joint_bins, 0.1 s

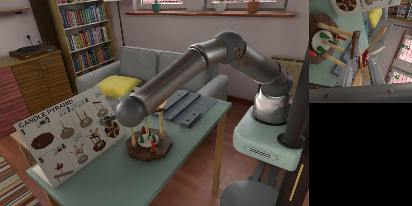R joints -69 51 3 61 -54 102 15, 400 485 252, 60 -64 -48, 53 -13 84, 28. Torso joints 479. Base. Camera -89 950 642, 57 -67 -48, -79 -61 -7

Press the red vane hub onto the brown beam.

128 120 131 134 133 124 134 64 128 128 128 128
